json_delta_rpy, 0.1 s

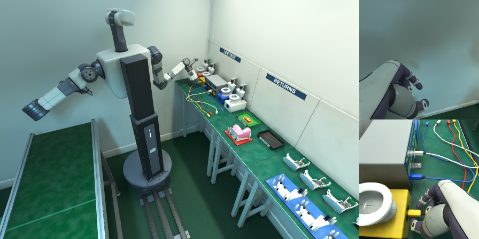R 117 -715 43, -8 -60 -79, -85 46 -26, 12, tips 14 28 124, 15 67 125, 6 43 72, -10 40 62, -22 40 57. L 400 202 125, -10 -57 -82, -98 17 0, 12, tips 15 -28 124, 15 -65 125, 6 -44 74, -10 -40 66, -22 -39 59. Base. Camera -1088 403 894, 63 -46 -63, -60 -80 -2

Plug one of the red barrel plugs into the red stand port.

{"right": {"position": {"x": 3.1, "y": 7.5, "z": 6.9}, "rotation": {"roll": 0.0, "pitch": 0.0, "yaw": 0.7}, "grip": 0.12, "ring": {"ring_x": -0.5, "ring_y": 0.9, "ring_z": 1.6}, "little": {"little_x": 0.4, "little_y": -0.6, "little_z": 1.0}}}
